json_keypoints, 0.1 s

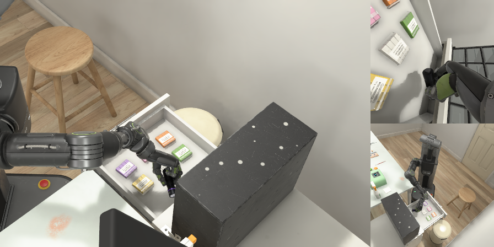R 547 -31 82, 17 -58 -80, 96 28 0, 19, tips 16 33 113, 25 68 113, 7 68 114, -12 46 56, -26 45 51. Camera 496 -925 1497, 6 63 -78, 100 -1 7
{"arm": {"points": [527.2, 38.1, 177.9, 528.2, -36.8, 82.1, 566.0, -26.0, 82.1], "thumb": [15.7, 32.8, 112.5], "index": [24.9, 68.4, 113.5], "middle": [6.6, 68.1, 114.5], "ring": [-12.0, 46.2, 56.1], "little": [-25.5, 45.0, 51.3]}}

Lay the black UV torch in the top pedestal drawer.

{"arm": {"points": [533.4, 32.4, 134.8, 541.9, -40.8, 39.2, 565.7, -33.8, 39.2], "thumb": [19.6, 58.6, 101.5], "index": [24.0, 59.5, 111.7], "middle": [6.1, 53.2, 109.2], "ring": [-12.0, 46.2, 55.8], "little": [-25.3, 45.1, 51.3]}}
